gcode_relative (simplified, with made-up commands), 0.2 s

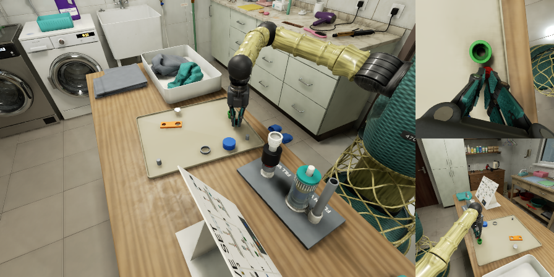R 564 -493 33, 0 0 -100, -71 71 0, 11. Camera 1102 39 612, -43 -60 -67, -79 61 -3

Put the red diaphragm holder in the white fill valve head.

G91 G1 X1.5 Y3.3 Z21.9 A0.0 B0.0 C-1.0 S0.5
